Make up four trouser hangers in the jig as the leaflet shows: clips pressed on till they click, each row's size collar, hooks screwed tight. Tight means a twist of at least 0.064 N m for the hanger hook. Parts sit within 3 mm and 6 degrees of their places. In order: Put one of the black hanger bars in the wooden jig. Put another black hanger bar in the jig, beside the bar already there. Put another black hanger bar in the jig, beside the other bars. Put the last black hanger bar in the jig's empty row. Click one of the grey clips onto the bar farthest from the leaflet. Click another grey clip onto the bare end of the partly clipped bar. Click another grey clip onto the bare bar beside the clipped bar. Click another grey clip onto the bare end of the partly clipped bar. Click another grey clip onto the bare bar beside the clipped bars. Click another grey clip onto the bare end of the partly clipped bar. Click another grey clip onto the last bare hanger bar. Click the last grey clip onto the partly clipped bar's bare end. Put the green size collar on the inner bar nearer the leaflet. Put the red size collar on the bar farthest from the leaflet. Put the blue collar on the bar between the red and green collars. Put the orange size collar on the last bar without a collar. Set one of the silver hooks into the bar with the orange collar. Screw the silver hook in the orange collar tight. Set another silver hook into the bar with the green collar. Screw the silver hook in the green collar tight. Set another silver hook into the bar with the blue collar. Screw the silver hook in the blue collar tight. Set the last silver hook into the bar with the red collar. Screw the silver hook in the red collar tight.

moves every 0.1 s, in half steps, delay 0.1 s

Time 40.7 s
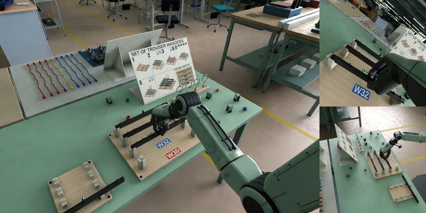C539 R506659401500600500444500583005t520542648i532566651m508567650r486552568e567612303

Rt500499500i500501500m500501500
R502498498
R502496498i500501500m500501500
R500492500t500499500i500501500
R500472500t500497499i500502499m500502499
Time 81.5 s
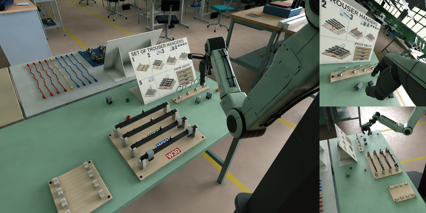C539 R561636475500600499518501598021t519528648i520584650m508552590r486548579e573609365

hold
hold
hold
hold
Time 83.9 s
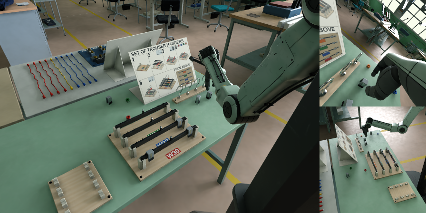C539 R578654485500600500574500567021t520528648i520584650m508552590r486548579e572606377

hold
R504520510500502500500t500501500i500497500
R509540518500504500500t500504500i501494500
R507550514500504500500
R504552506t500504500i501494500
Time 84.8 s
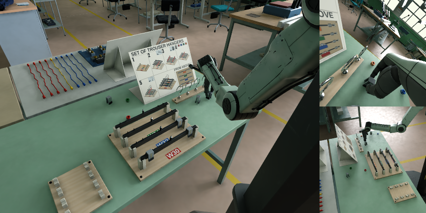C539 R579667488500600500576500565011t520534648i521575650m508552590r486548579e572604380

Rt500504500i501494500
Rt499500500i501498499
Rt500505498i501493497m500500499r500500499
Rt501511497i502488496m500499496r500500496
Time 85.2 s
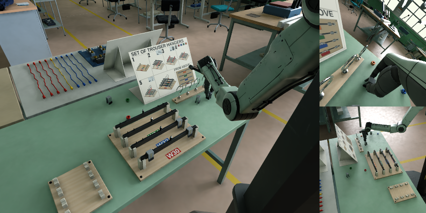C539 R580668488500600500576500565007t520536649i522571651m508552590r486548579e572605379

Rt502516496i502485495
Rt502515496m500500496r500500496
Rt502516496m500500496r500500497
Rm500500496r500500497
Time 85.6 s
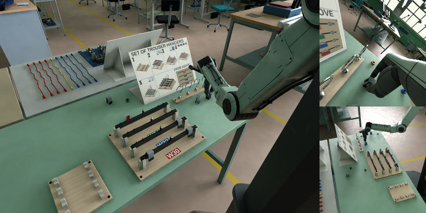C539 R579668488500600500576500565005t520536648i522569650m508551586r486548575e572605379

Rm500500496r500501497
Rm500500496r500501497
R500496500
R498476500m500500496r500501497
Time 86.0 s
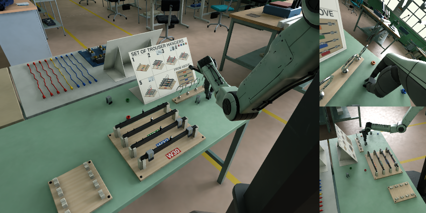C539 R579668488500600500576500565005t520537648i522569650m508552581r486549572e572605379

R496454498
R485440483500494500500
R467440463500484500500m500501498r500501498
R446446440500476500500
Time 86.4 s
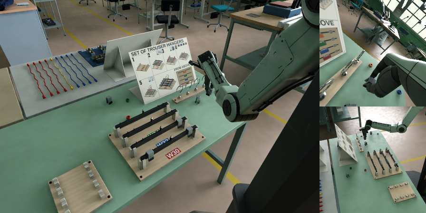C539 R578659486500600500574500567005t520537648i522569650m508552577r486550569e572605377

R431454423498470500500
R423462417498466500500
R419470413498464500500
R417476411498464500500
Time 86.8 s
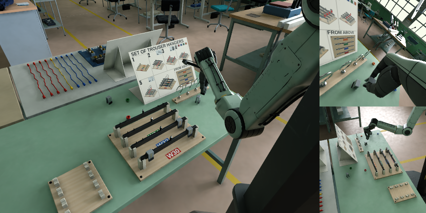C539 R564648471500600501558499581005t520537648i522569650m508553576r486551567e572611362

R419480411498462502500
R417484411498462502500
R417486411498462502500
R417488411498462502500
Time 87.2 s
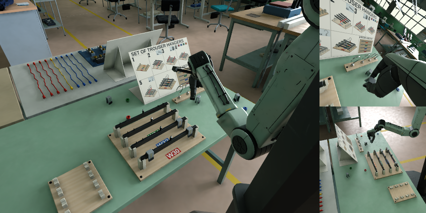C539 R543642449501600501530499595005t520537648i522569650m508553576r486551567e575614344

R415490409498464502500
R415490409498464500500
R417492409498462500500
R417496409496462502500
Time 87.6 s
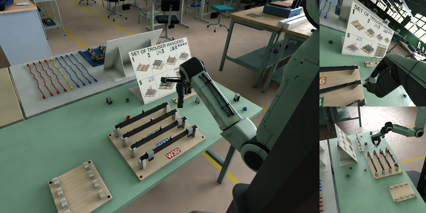C539 R525640429501600502503498600005t520537648i522569650m508553576r486551567e580614336

R415496411496462502500
R415498411498462502500
R415500409498462502500
R415504409496462502500
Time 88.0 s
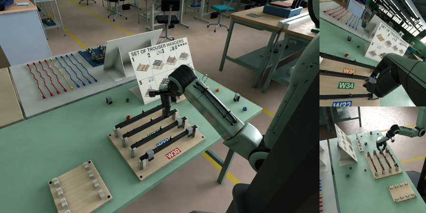C539 R509639412501600501478499598005t520537648i522569650m508553576r486551567e583614334

R417508409496462502500
R421512415498464502500
R431516427498468502500
R454522450498478502500
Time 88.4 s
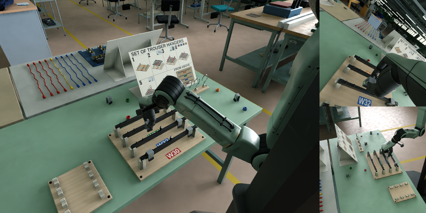C539 R491640392501600501452499588005t520537648i522569650m508553576r486551567e583614336

R475524475498490502500
R490518490
R498506496498498502500
hold
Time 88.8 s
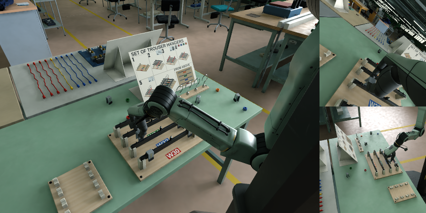C539 R484644385501600501443500582005t520537648i522569650m508553576r486551567e582614336

R500500500t503515495m500501500r500501500
hold
hold
R500520500500504500500
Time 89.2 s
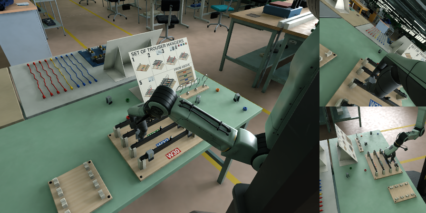C539 R484645385500600500443500582006t520537648i522569650m508554576r486552567e582614336

R500538500500508500500
R500546500
R500546500500502502500
R502536500
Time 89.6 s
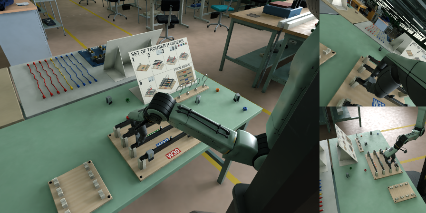C539 R484652385500600500446500584006t521537648i522569650m508554576r486552567e583614336

R502522500
R500516500500500500500
R500514500
R500508500
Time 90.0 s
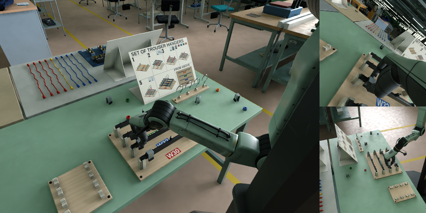C539 R484658385500600500446500584006t521537648i522569650m508554576r486552567e585614335

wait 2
Rt501508498i501493498
Rt500501500i500500501
R500504500t500499500i500501500
hold
R500502500t500499500i500500499
R500494500i500501500
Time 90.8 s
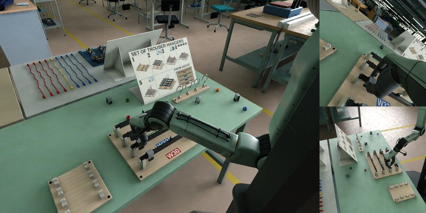C539 R484658385500600500446500584008t520535648i521571650m508554576r486552567e585614335

R500472500t500495500i499505500m500500501r500500501
R500452502t500490500i498514499m500501504r500498505
R507452518500498500500m500499508r500499506
R517462541500494500500t500495501i499508500m500496507r500499506
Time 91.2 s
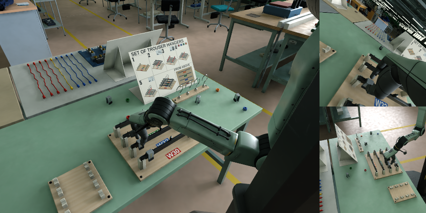C539 R484653385499600500446500584016t520530648i521576650m508554577r486551569e584614335

R528474565500490500500t500500501m500499507r500499506
R535484583500488498500t500503500m500500506r500499505
R541490590500488500500r500498505
R545494588500488500500
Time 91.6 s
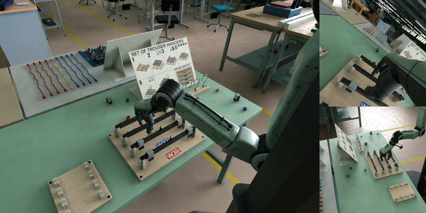C539 R490646398500600500440500580023t520526649i520584650m508552586r486550577e582614335

R551498588502488500500
R555500590502488500500m500500501
R559504590502488498500
R561506588502488498500
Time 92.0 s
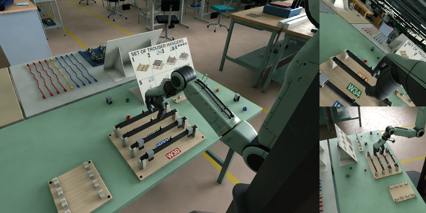C539 R501646418499600499432500574021t520528648i520584650m508552589r486548580e579614338

R567506588502488500500
R575506591502486500500
R581508591500486498500
R587510591500488498500
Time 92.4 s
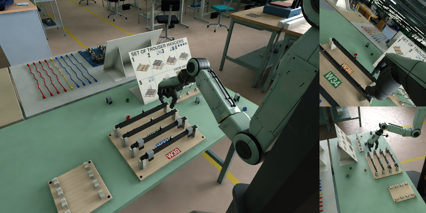C539 R516647438499600500425500566021t520528648i520584650m508552589r486548580e575613346

R591510587502490498500
R595512583502490498500
R597512580500490500500
R599514576500492500500
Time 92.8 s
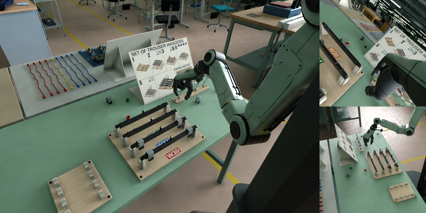C539 R539650460499600500419500558021t520528648i520584650m508552589r486548580e577610365

R600514570502494498500
R596514561
R574510545500498498500
R547506528
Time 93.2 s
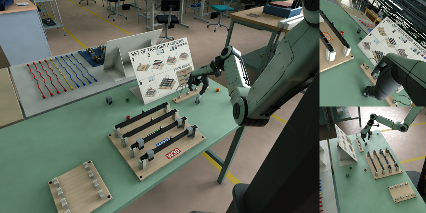C539 R560653475499600499416500555021t520528648i520584650m508552589r486548580e583605379

R524502513
R506500504
hold
hold
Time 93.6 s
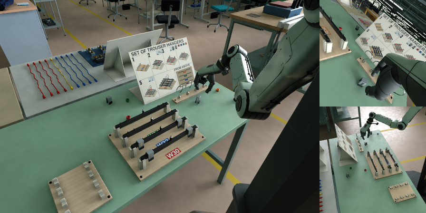C539 R565654477500600499416500554021t520528648i520584650m508552589r486548580e584604380

hold
R486518498502496500500i500498500
R474538497502492500500t499503500i500495500
R480550497t500504500i501495500
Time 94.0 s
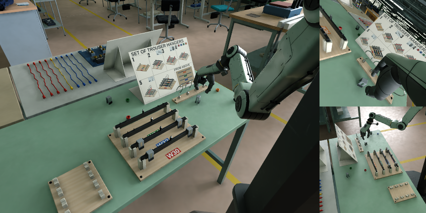C539 R563655477500600500415500553021t520528648i520584650m508552589r486548580e583604380

R492552500500498500500i501494500
R498542498t500503500i501494500
R500526500t500503500i500495500
R500512500t500503500i500495500
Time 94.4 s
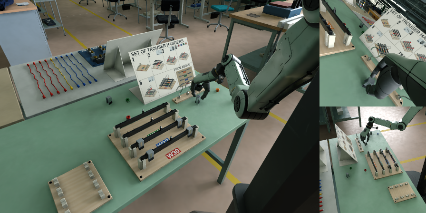C539 R561667477500600500414500551013t520532648i521576650m508552589r486548580e582604380

Rt500504500i501495500
R500500498t500504500i501495500
Rt500504500i501494500
Rt500501500i500497499
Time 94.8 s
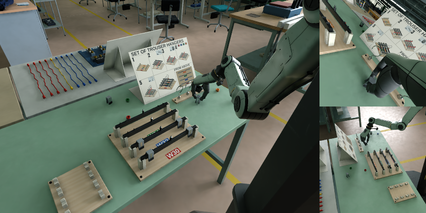C539 R560668477500600500414500551007t520536649i522572651m508552589r486548580e582604380

Rt500507498i501492497m500500498r500500498
Rt501513496i502487495m500499496r500500496
Rt501515496i502486495
Rt501515496i502485495m500500496r500500496
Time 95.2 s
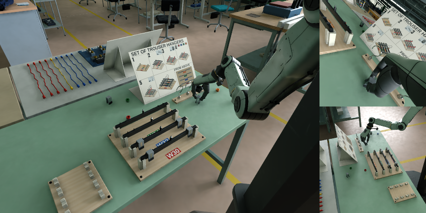C539 R561668477500600500414500551006t520537648i522570650m508552588r486548578e582604380

Rm500500496r500500497
Rt502515496m500500496r500500497
Rm500500496r500501497
R500496500
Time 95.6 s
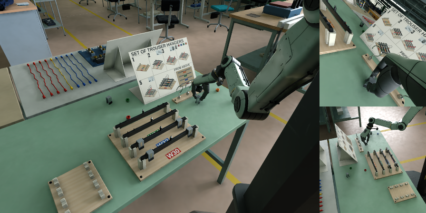C539 R561668477500600500414500551005t519537648i521569650m508552583r486548573e582604380

R498474500m500500496r500501497
R494450498
R470434489500502500500m500501497r500501497
R443432476500506500500
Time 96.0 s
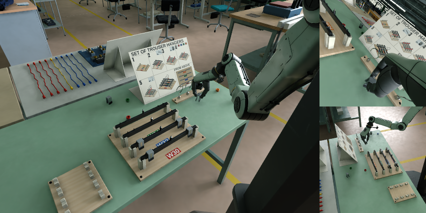C539 R560662476500600500414500551005t519537648i521569650m508552578r486550570e582605379

R415440463500510498500
R398452450498512500500m500501498r500502499
R390462442498512500500
R390468438500512500500
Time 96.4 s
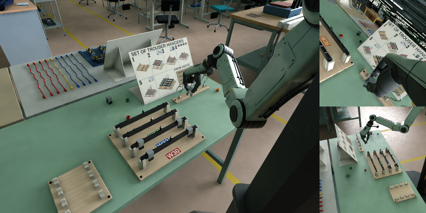C539 R543649469500600500418500557005t519537648i521569650m508553577r486551568e576608371

R394474432500514502500
R397478426500514502500
R401482420500512502500
R403486416500512502500
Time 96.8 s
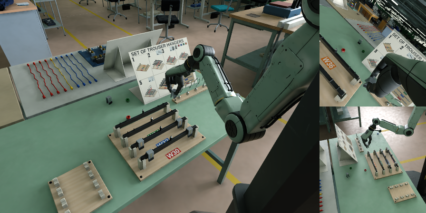C539 R519642454501600501424500565006t519537648i521569650m508554575r486552567e571611360

R407488413498514502500
R411490411498514500500
R419494409500512500500
R425498407500512502500
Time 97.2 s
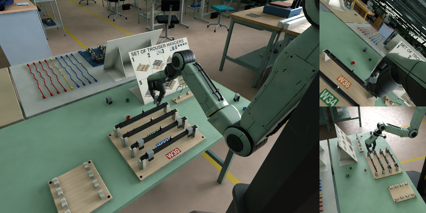C539 R498640434501600500432500573006t519537648i521569650m508554575r486552567e569613351

R429500403498512502500
R431502401498512502500
R439510404500512502500
R449516412500510500500
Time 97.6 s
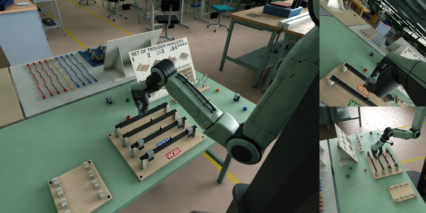C539 R480640410500600501440499580006t519537648i521570650m508554575r486552567e569613343

R464522437498506500500
R481524465
R494518488498502502500
hold
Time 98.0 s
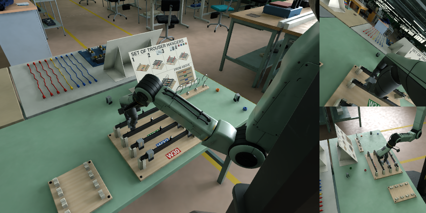C539 R474645398501600501444500583006t519537648i521569650m508554575r486552567e569613342

R500500500
hold
hold
hold
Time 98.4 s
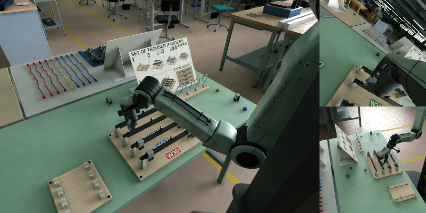C539 R474645398500600500444500583006t519537648i521569650m508554575r486552567e569613342

R498518502498504500500
R496538502498508500500
R498546500500506500500
R500546498
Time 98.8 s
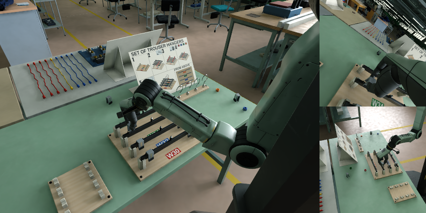C539 R473650399500600499447501585006t519537648i521570650m508554575r486552567e569613341

R500536500
R500522500
R502516500
R502514500
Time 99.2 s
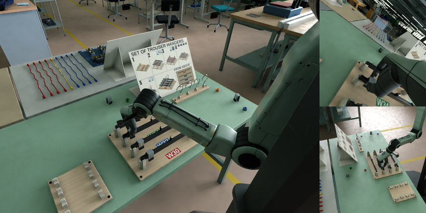C539 R473657399500600500448500585006t519537648i521570650m508554575r486552567e570613341

R500510500
hold
hold
Rt501508498i501493498
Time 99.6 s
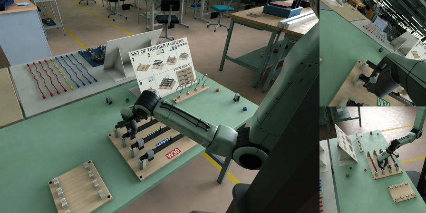C539 R473658399500600500448500585006t519537648i522569650m508554575r486552567e570613341

R500506498t500501500i500501500
Rt500499500
R500504500
Rt500499500i500500499
R500494500t501499500i500501500
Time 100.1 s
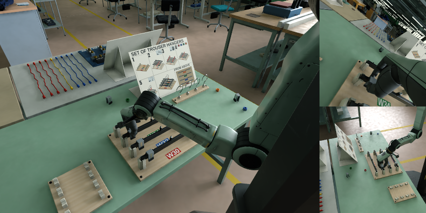C539 R473658399500600500448500585009t519535649i521571650m508554575r486552567e571614341

R500472500t500495500i499505500m500500501r500500501
R502452502500502500500t500491500i498512500m500500502r500498505
R522452511500512500500t500492500m500498509r500499506
R545460526500524500500t500496500m500499506r500499506
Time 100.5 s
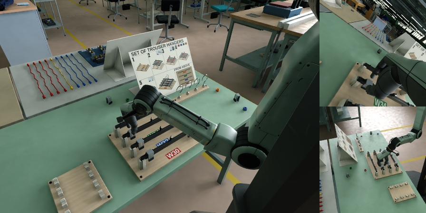C539 R474651399500600500449500586018t519529649i520579650m508554577r486551570e570613341

R575470543500540498500t501500500m500499509r500499506
R598478556500554498500t500502500m499500506r500498505
R610486562500558500500m499500506r500498505
R612490564500558498500t500501500
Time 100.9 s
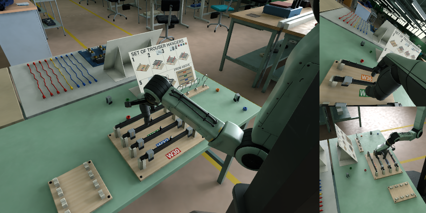C539 R495645411499600500485500599021t519528649i520584650m508552588r486549578e575614340

R612494564500556498500
R612496564500556498500
R614500564500556496500
R614500564502554496500
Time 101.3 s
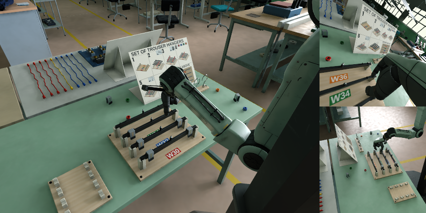C539 R516644423499600499522501597021t519528649i520584650m508552589r486548580e576614339

R614502566502552498500m500500501
R612502564500550498500
R612504564500548496500
R614506564502548496500
